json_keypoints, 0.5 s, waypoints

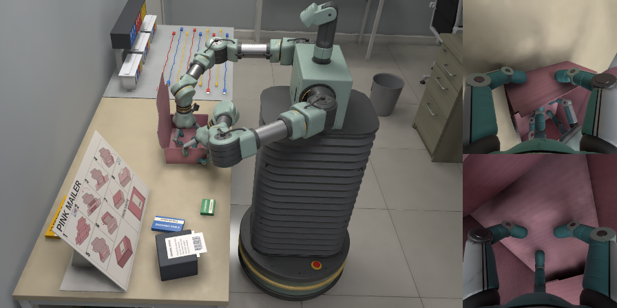R 524 2 2, 0 1 -100, -53 85 1, 47, tips 0 -30 132, 28 16 132, -28 16 132. L 480 139 37, 53 1 -85, 71 53 45, 51, tips 0 34 136, 27 -15 134, -30 -17 136. Base. Camera 339 1412 1105, 0 -77 -64, -100 -2 3
{"right": {"points": [523.6, 1.2, 122.0, 541.3, -25.9, 1.8, 505.9, 30.5, 2.3], "thumb": [0.0, -30.0, 132.2], "index": [27.6, 15.9, 132.1], "middle": [-27.8, 16.0, 132.2]}, "left": {"points": [416.1, 137.9, 138.7, 505.0, 157.7, 52.9, 454.3, 119.8, 20.9], "thumb": [0.0, 34.1, 136.4], "index": [27.5, -15.3, 133.8], "middle": [-30.3, -17.3, 136.3]}, "base": [0.0, 0.0, 0.000]}

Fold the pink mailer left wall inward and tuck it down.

{"right": {"points": [523.1, 1.0, 105.4, 542.2, -30.0, -14.7, 502.8, 32.5, -14.4], "thumb": [0.0, -32.3, 134.6], "index": [29.5, 19.5, 136.4], "middle": [-29.8, 19.0, 136.2]}, "left": {"points": [418.7, 143.9, 135.0, 489.0, 148.0, 37.4, 474.7, 137.1, 28.6], "thumb": [0.0, 8.1, 123.0], "index": [0.2, -1.4, 120.2], "middle": [0.4, 0.4, 116.8]}}
